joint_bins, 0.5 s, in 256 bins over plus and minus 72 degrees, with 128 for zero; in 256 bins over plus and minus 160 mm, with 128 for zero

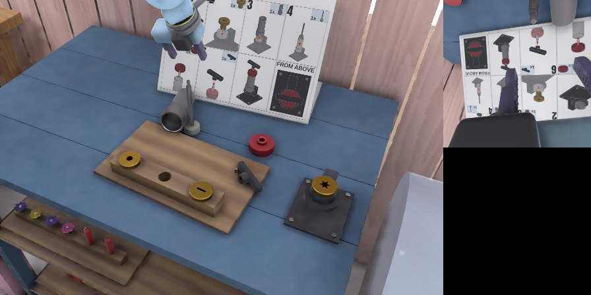R joints -17 47 -10 80 8 36 129, 724 138 1004, 38 10 -92, -61 77 -17, 64. Torso joints 584. Camera 385 -581 1483, 34 63 -69, 87 -48 -1

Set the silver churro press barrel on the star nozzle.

107 154 111 102 103 163 131 227 128
